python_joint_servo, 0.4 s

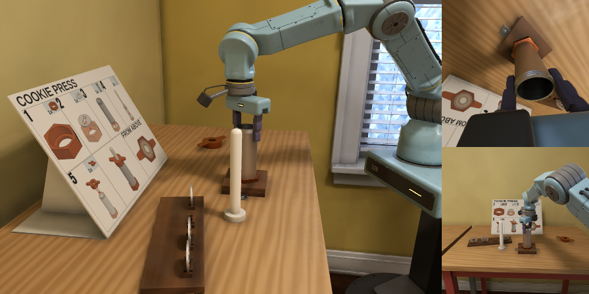R joints -29 49 -42 72 8 84 114, 669 85 994, 0 0 -100, -49 87 0, 50. Torso joints 502. Base. Camera 918 922 1256, -23 -92 -33, -97 24 0
arm.servo_j([-0.508, 0.849, -0.727, 1.250, 0.131, 1.474, 1.983])
arm.gripper.move(0.050)
torso.move(0.502)
base.move(0.000, 0.000, 0.000)

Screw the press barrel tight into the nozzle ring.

arm.servo_j([-0.576, 0.866, -0.861, 1.302, 0.218, 1.498, 2.358])
arm.gripper.move(0.040)
